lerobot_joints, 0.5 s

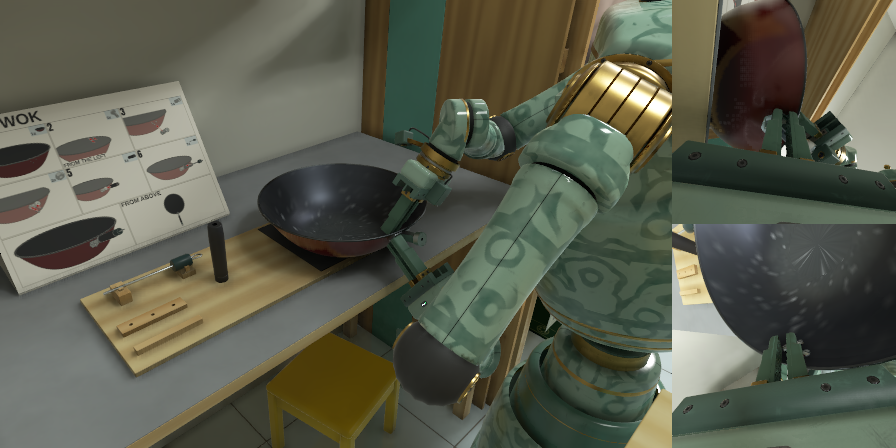R joints 58 -4 -76 110 67 -115 -45, 370 156 98, 35 39 -85, 0 -91 -42, 9. L joints 30 44 -98 103 30 117 3, 349 171 75, 80 -20 56, -51 25 82, 7. Torso joints 286. Base. Camera 24 830 537, 49 -71 -50, -82 -57 1
{"right_j1.pos": 58.1, "right_j2.pos": -3.8, "right_j3.pos": -75.7, "right_j4.pos": 109.6, "right_j5.pos": 66.7, "right_j6.pos": -115.3, "right_j7.pos": -44.7, "right_grip.pos": 8, "left_j1.pos": 29.7, "left_j2.pos": 44.5, "left_j3.pos": -98.0, "left_j4.pos": 102.9, "left_j5.pos": 30.4, "left_j6.pos": 117.2, "left_j7.pos": 3.2, "left_grip.pos": 7, "t1.pos": 286.2, "forward.pos": 0.0, "left.pos": 0.0, "turn_left.pos": 0.0}

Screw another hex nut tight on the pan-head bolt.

{"right_j1.pos": 58.1, "right_j2.pos": -3.8, "right_j3.pos": -75.8, "right_j4.pos": 109.5, "right_j5.pos": 66.7, "right_j6.pos": -115.3, "right_j7.pos": -44.7, "right_grip.pos": 6, "left_j1.pos": 28.2, "left_j2.pos": 44.6, "left_j3.pos": -96.1, "left_j4.pos": 102.8, "left_j5.pos": 30.3, "left_j6.pos": 116.0, "left_j7.pos": 0.3, "left_grip.pos": 20, "t1.pos": 286.3, "forward.pos": -0.1, "left.pos": 0.0, "turn_left.pos": 0.0}
